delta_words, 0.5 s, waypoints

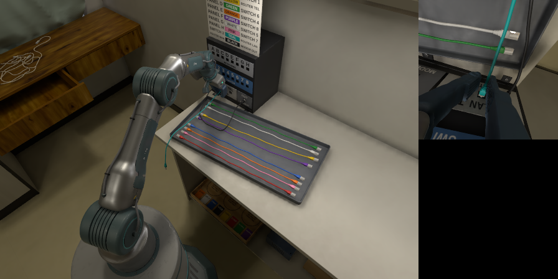R -26 871 1015, 24 93 26, -73 0 68, 16. Base. Camera 1681, -7 77 64, 100 9 0

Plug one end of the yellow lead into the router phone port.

R left 11 up 49 near 31 tipnear 1 cw 1
